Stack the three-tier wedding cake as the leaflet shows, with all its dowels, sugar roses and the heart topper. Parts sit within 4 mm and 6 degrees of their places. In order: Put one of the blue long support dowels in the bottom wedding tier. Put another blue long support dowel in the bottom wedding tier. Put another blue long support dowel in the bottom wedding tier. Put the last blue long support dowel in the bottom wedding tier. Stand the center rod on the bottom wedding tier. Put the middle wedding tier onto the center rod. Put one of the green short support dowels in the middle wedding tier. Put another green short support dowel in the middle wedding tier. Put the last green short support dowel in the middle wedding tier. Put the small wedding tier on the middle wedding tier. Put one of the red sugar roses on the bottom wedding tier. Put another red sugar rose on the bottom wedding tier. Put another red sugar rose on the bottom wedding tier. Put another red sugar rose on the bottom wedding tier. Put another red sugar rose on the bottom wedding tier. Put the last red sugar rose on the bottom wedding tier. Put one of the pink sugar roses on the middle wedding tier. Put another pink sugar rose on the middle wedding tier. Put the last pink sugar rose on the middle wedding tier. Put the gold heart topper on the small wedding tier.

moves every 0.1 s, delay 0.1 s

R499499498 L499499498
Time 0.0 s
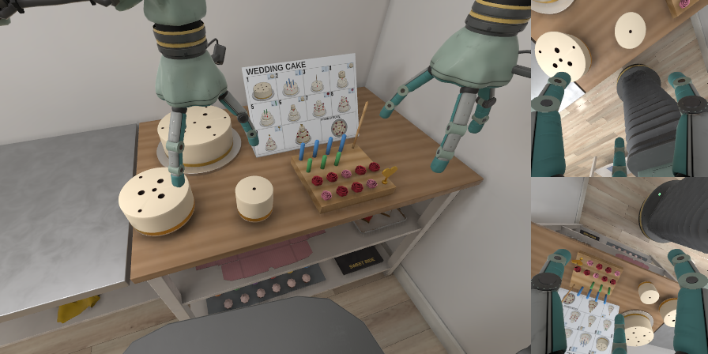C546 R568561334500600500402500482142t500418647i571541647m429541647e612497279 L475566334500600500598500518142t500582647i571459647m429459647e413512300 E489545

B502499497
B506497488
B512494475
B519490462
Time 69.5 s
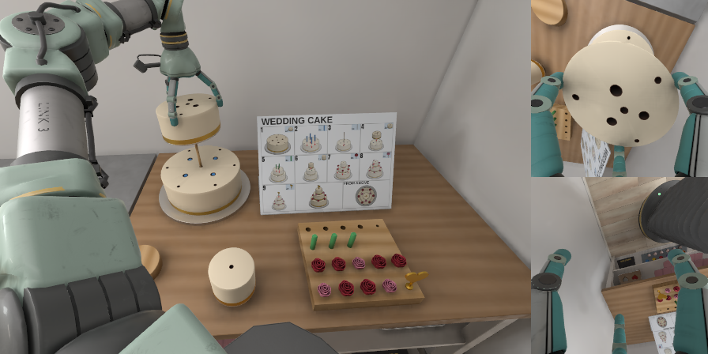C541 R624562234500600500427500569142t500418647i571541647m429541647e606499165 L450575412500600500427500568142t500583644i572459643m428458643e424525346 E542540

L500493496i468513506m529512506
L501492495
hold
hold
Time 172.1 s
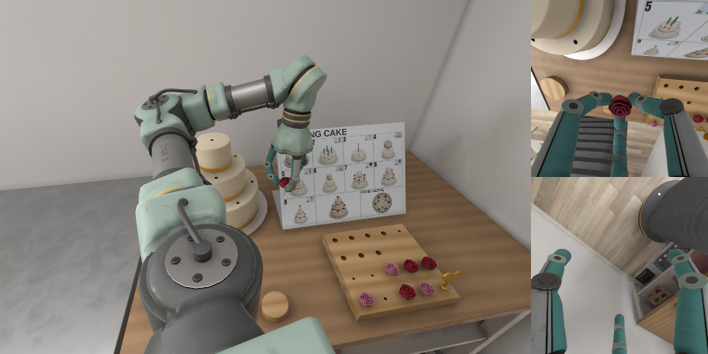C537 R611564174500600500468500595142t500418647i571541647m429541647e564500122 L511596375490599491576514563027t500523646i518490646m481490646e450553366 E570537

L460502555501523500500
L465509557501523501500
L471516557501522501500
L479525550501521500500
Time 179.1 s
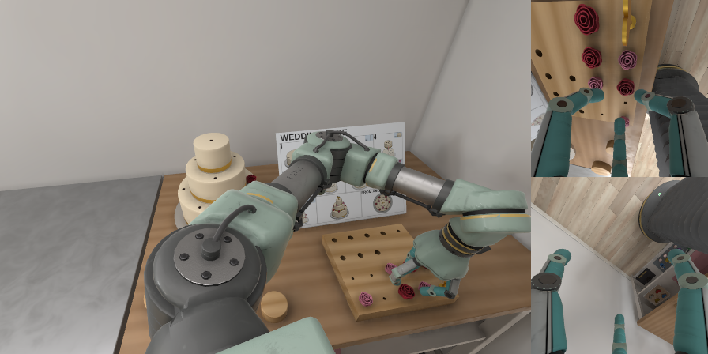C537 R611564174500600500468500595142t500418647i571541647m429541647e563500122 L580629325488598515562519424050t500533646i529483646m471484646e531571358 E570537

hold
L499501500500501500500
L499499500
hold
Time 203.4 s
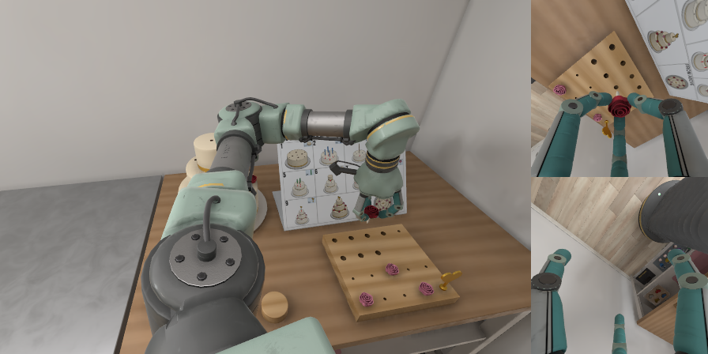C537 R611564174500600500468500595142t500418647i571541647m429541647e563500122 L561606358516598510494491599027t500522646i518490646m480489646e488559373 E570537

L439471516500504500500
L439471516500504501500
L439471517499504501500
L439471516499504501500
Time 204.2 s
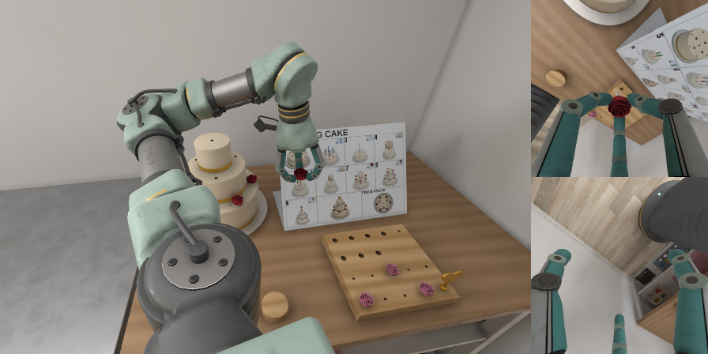C537 R611564174500600500468500595142t500418647i571541647m429541647e564500122 L518587371517598508504491600027t500522646i518490646m480489646e445553364 E570537

L439474518500505501500
L438474518501505501500m510507496
L438475518501505501500
L438476519500505500500e467482468
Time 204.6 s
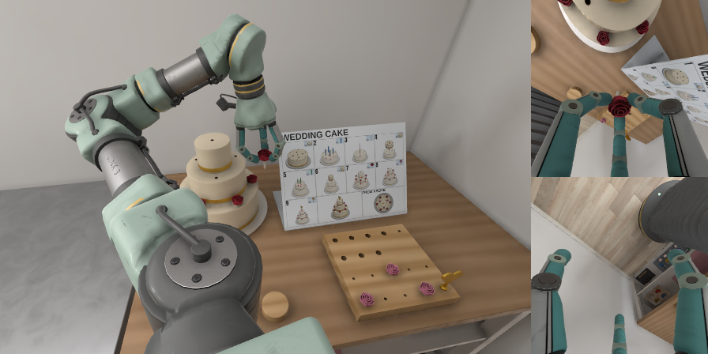C537 R612564174500600500468500595142t500418647i571541647m429541647e564500122 L497578378517598507510491599027t500522646i518490646m480489646e429550354 E570537

L437478520500505500500e473481470
L437481521500505500500t500493497i492505496m508505496e476482471
L436485522501505501500t500495498i493504497m506504497e480482473
L436491523501505501500
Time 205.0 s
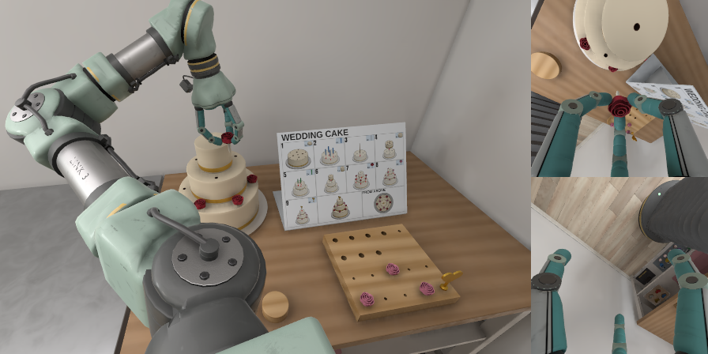C537 R612564174500600500468500595142t500418647i571541647m429541647e564500122 L475571386518598505516492598028t500522646i518490646m480489646e418544343 E570537

L436498524501506501500
L439508524500506500500t500494498
L442518524500506500500
L450533522501506500500
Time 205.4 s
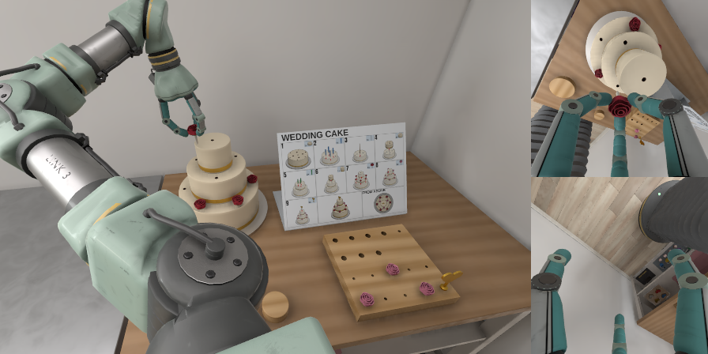C537 R612564174500600500468500595142t500418647i571541647m429541647e565500122 L454572395518598504523492597028t500522646i518490646m480489646e413539335 E570537

L458545520501506501500t500493498i492505497m508505497e496522501
L469555515501505501500t500492497i491506496m509506496e496531503
L477560511501505501500i490507495m510506496e496536502
L485563507500506500500t500492497e497537500
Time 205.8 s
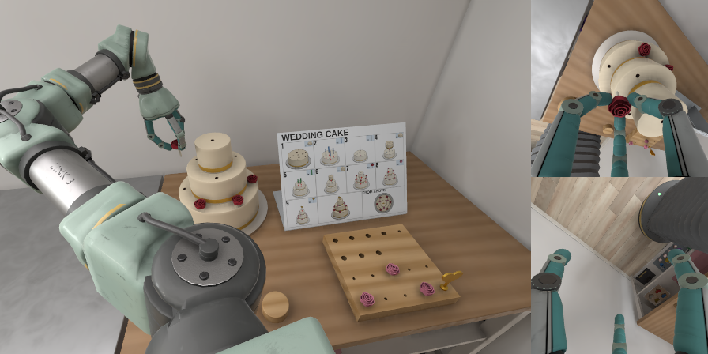C537 R612564174500600500468500595142t500418647i571541647m429541647e565500122 L440588403518598503529491595028t500522646i518490646m480489646e411544335 E570537

L491562504500506500500i490506495e498536501
L496553501500505500500e500531501
L498539500e500523500
L499522499e500515499
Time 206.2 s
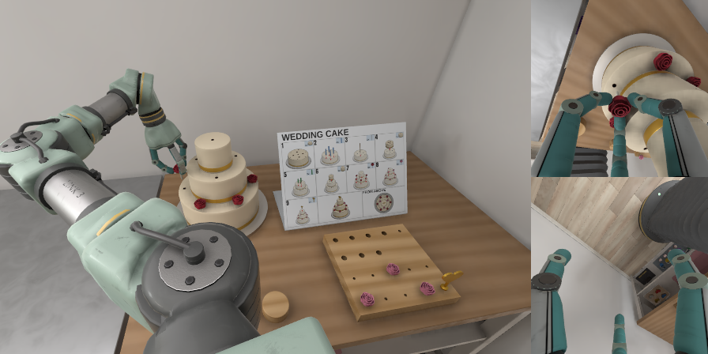C537 R612563174500600500468500595142t500418647i571541647m429541647e565500122 L437610404518598502536492593027t500522646i518490646m480489646e411559335 E570537

hold
hold
hold
hold
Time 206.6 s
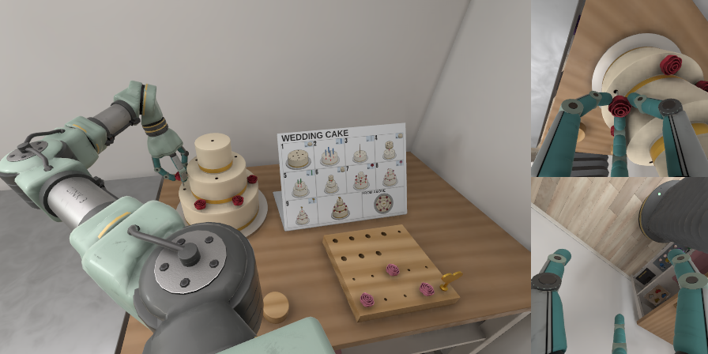C537 R612564174500600500468500595142t500418647i571541647m429541647e565500122 L437614404518598502536491593027t500522646i518490646m480489646e411561335 E570537

L501499497
L502500495
L502503494
L501505495501500500500
L500508497
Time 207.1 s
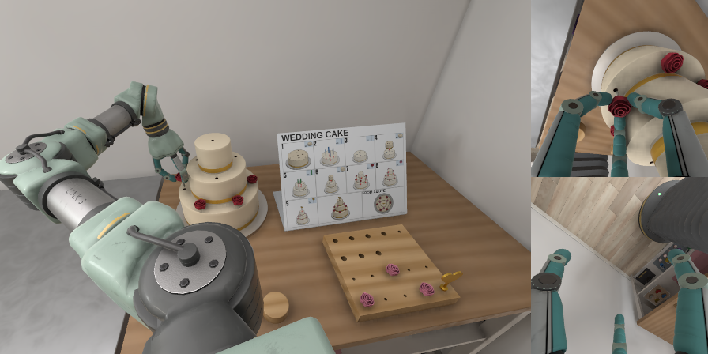C537 R612564174500600500468500595142t500418647i571541647m429541647e565500122 L438615403518598502536491593027t500522646i518490646m480489646e410562334 E570537

L500511498
L499514499
L498516499
L499512499
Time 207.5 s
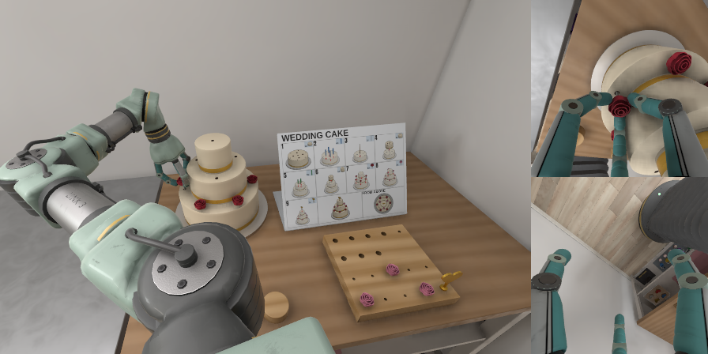C537 R612564174500600500468500595142t500418647i571541647m429541647e565500122 L438618403518598503536491593027t500522646i518490646m480489646e410564333 E570537

hold
hold
L499498498
hold
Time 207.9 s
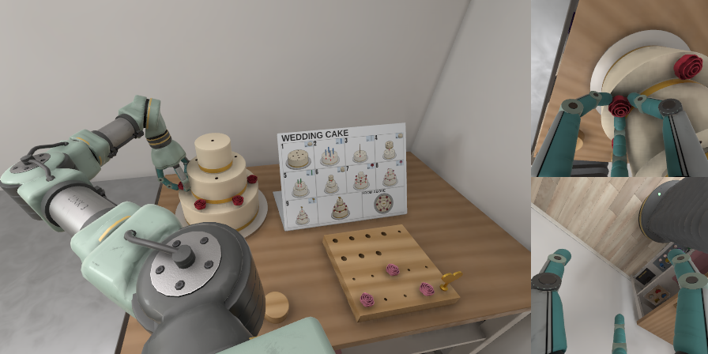C537 R612564174500600500468500595142t500418647i571541647m429541647e565500122 L438622403518598503536491593027t500522646i518490646m480489646e410566333 E570537

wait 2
Lt500495498i495503498m505503498
L499498499t500499500i499500500m501500500
Lt500502500i501499500m499499500
L499496499t500503500i502499500m498499500
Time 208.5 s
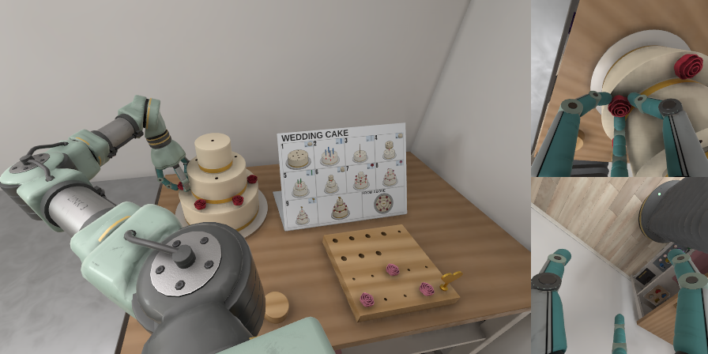C537 R612564174500600500468500595142t500418647i571541647m429541647e565500122 L438622403518598503536491593029t500523647i519489647m480488646e410566333 E570537

L498487498t500504500i503498500m497499500
L495476498t500508500i508496500m493496500
L489463495t500508500i508495500e496479497
L484454492m495497500e494474494
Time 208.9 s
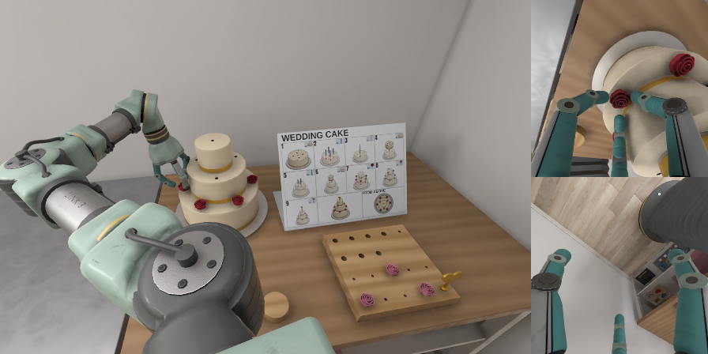C537 R612564174500600500468500595142t500418647i571541647m429541647e565500122 L436615403518598503536491593044t500531647i526486647m474485646e409561333 E570537

L487446486e493469489
L494442482e493466487
L509443476e494469488
L522446472
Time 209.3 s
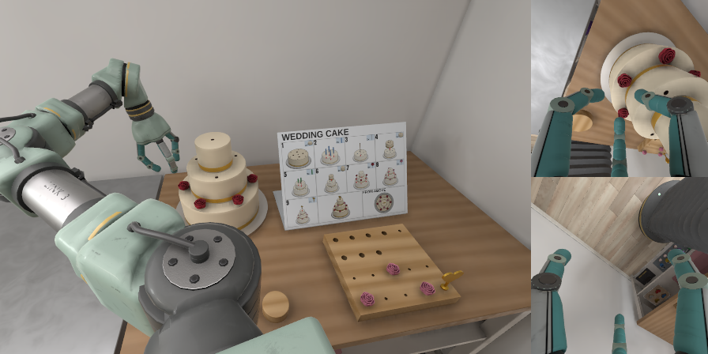C537 R612563174500600500468500595142t500418647i571541647m429541647e565500122 L433598399518598503536491593050t500533647i529484647m472484646e407553330 E570537

L535453469499500501500
L543460468
L549468467
L553474467e503498505
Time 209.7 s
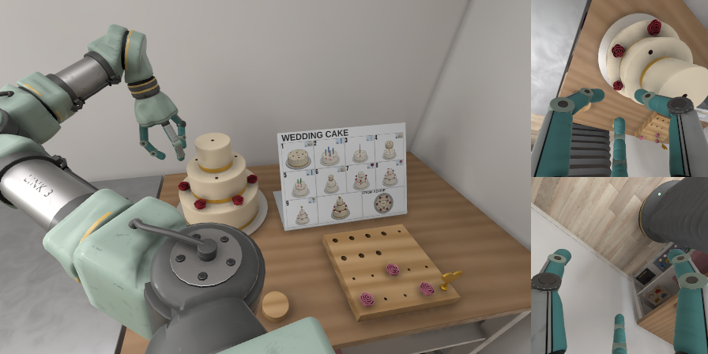C537 R612564174500600500468500595142t500418647i571541647m429541647e565500123 L445582388517599503536491593050t500533647i529484647m471484646e406544326 E570537

L555480468e507503513
L557484468e510507519
L558488469
L559490468500500500500
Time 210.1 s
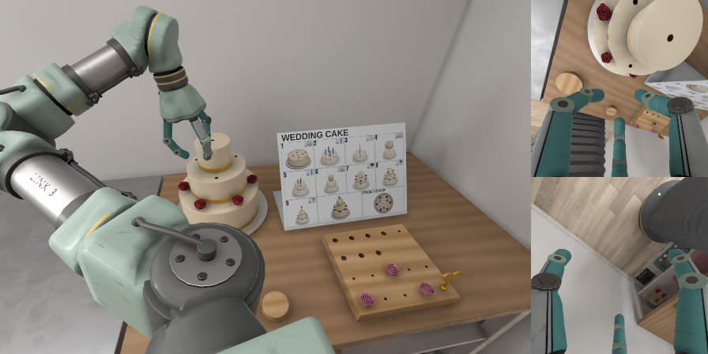C537 R612564174500600500468500595142t500418647i571541647m429541647e565500123 L465576376517599503536492593050t500533647i529484647m471484646e408544329 E570537

L559494468
L559497468
L559500469e537512544
L559502469e544513547
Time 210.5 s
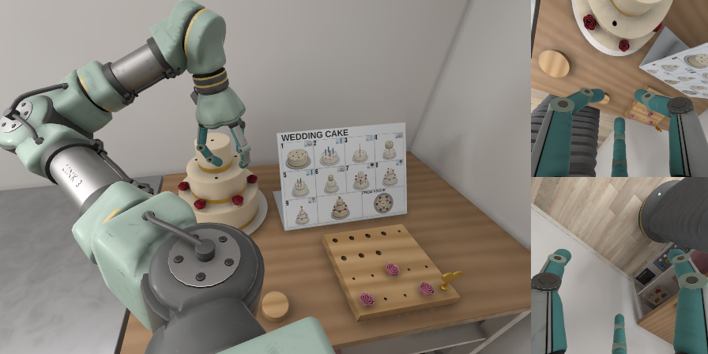C537 R612564174500600500468500595142t500418647i571541647m429541647e565500122 L488574364516599503536491593050t500533647i529484647m471484646e419547344 E570537

L558505469499500500500e551513548
L558507468
L557510467
L557513467
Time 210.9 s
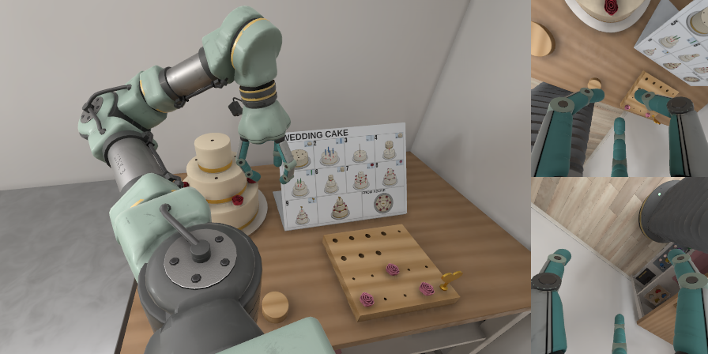C537 R612564174500600500468500595142t500418647i571541647m429541647e564500122 L506576354515599502536492593050t500533647i529484647m471484646e433550356 E570537

L556516467
L555519467500500500500
L553523467
L551528467
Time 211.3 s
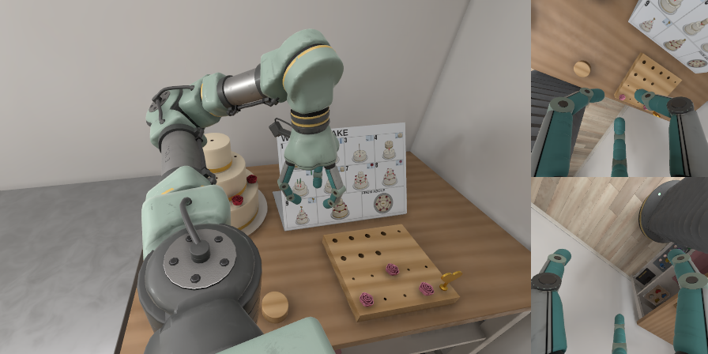C537 R611564174500600500468500595142t500418647i571541647m429541647e564500122 L526583342515599503536492593050t500533647i529484647m471484646e456552368 E570537

L548532468
L545537469499500500500
L540542471
L536548473
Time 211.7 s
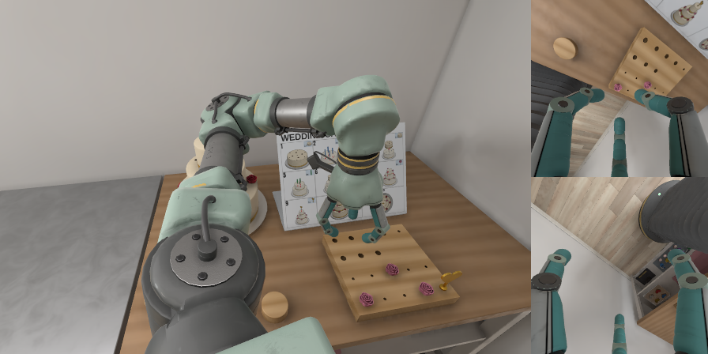C537 R611564174500600500468500595142t500418647i571541647m429541647e564500122 L543595331514599502536493593050t500533647i529484647m471484646e481557373 E570537

L530553477500500500500
L524557480
L517559485
L511559490
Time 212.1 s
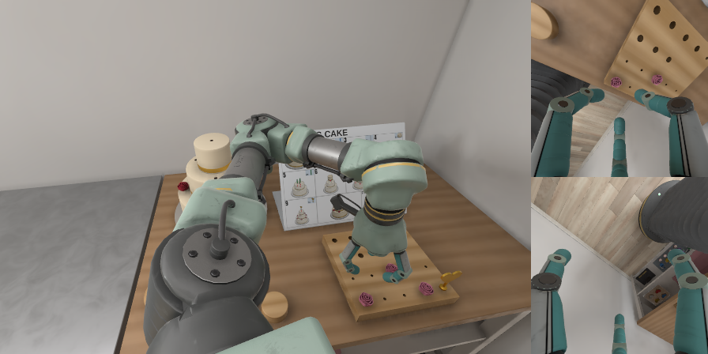C537 R611564174500600500468500595142t500418647i571541647m429541647e563500122 L554617322514599502536493593050t500533647i529484647m471484646e498570371 E570537

L505550494500500500500
L502538497
L500521499
L499509500
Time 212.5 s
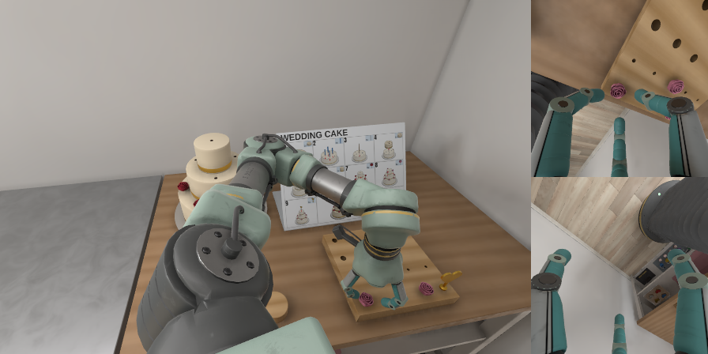C537 R611564174500600500468500595142t500418647i571541647m429541647e564500122 L556631321513599502536493593050t500533647i529484647m471484646e499577369 E570537

hold
hold
hold
L499506500t500495500i495502500m504502500
L500514500
